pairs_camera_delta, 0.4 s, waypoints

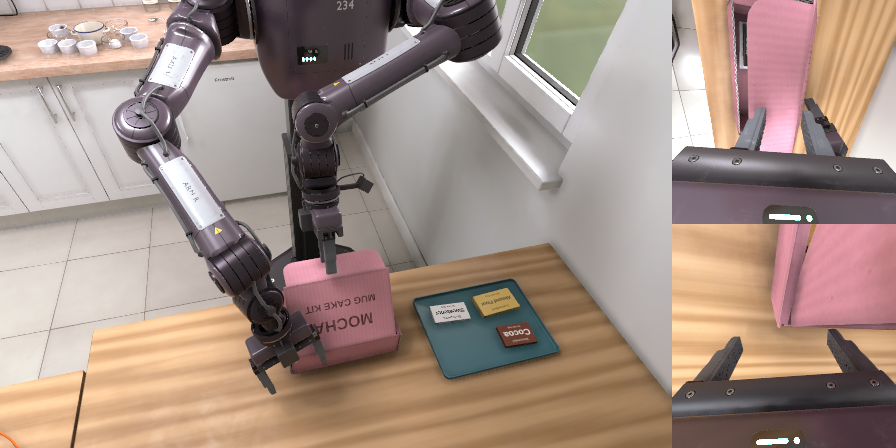R -75 283 804, 25 78 58, 87 -45 23, 100. L -15 74 819, 8 92 38, 23 35 -91, 41. Base. Camera 849, 2 -69 -73

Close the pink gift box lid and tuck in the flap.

R: position x=+1 y=-1 z=+9 rotation rx=-0.3 ry=+0.1 rz=+0.0 | L: position x=-2 y=+0 z=+1 rotation rx=+0.1 ry=+0.1 rz=-0.1 | base forward=+0 left=+0 turn_left=+0.0
